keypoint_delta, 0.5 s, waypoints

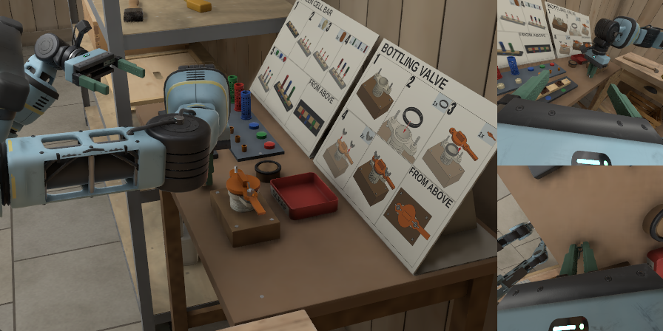R -102 670 1172, 1 100 -1, 98 -1 18, 12. L -290 535 1383, 84 15 -53, -53 -1 -85, 110. Base. Camera 691, -1 48 88, 100 2 0

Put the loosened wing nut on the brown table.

R500508500511499503488499498 L500500500 B500500500
